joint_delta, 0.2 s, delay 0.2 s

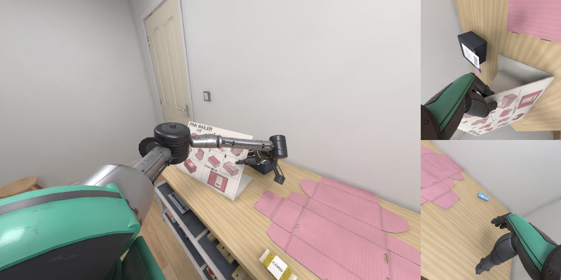R joints 53 119 -50 120 102 -45 9, 387 -463 219, 0 0 -100, 100 0 0, 96, tips 15 -12 123, 21 106 124, 4 106 125, -13 107 122, -28 104 102. L joints 97 42 -102 84 45 -97 12, 563 362 149, -29 85 -44, -88 -5 47, 0, tips 15 -37 124, 22 -49 125, 4 -51 124, -13 -51 122, -28 -51 110. Torso joints 284. Base. Head 45 22. Camera 105 65 522, 63 65 -43, 70 -71 -6

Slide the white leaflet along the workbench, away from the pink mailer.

R500501500501500500501500 L500516500505493511498500t502482493i499510496m500501500r501503499l501502499 B500500500 E500500
